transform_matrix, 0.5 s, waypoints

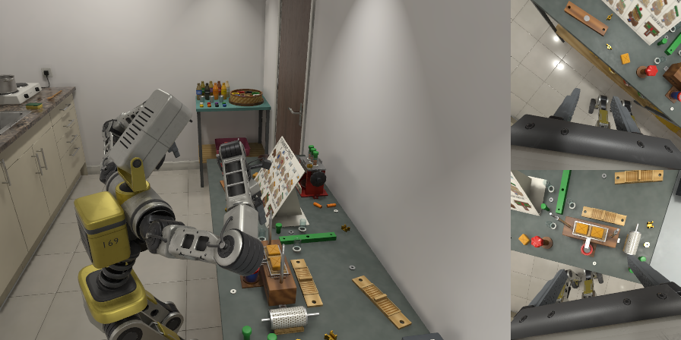R 296 -268 331, 29 0 -96, 0 -100 0, 110. L 294 272 333, 30 0 -95, 0 -100 0, 57. Base. Camera -244 -1028 911, 53 73 -43, 81 -58 2
right matrix: 0.956 -0.004 0.292 0.296 -0.004 -1.000 -0.001 -0.268 0.292 0.000 -0.956 0.331; gripper: 0.110
left matrix: 0.955 0.001 0.297 0.294 0.002 -1.000 -0.002 0.272 0.297 0.002 -0.955 0.333; gripper: 0.057
base: 0.000 0.000 0.000

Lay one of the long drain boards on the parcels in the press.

right matrix: 0.956 -0.004 0.293 0.295 -0.004 -1.000 0.000 -0.269 0.293 -0.001 -0.956 0.331
left matrix: 0.955 0.001 0.296 0.295 0.002 -1.000 -0.001 0.271 0.296 0.001 -0.955 0.333
base: 0.000 0.000 0.062
